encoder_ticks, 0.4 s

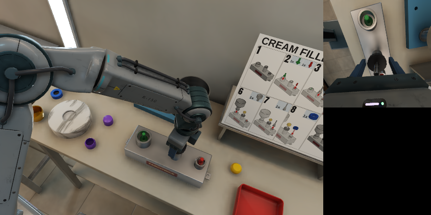R joints -19 41 -55 102 42 61 38, 535 -158 137, 0 6 -100, 100 -1 0, 68. Torso joints 548. Camera 219 -242 765, 53 26 -81, 51 -86 6
1828,2518,1419,3214,2530,2740,2477,68,548

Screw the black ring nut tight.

1879,2462,1532,3220,2405,2668,1996,68,548
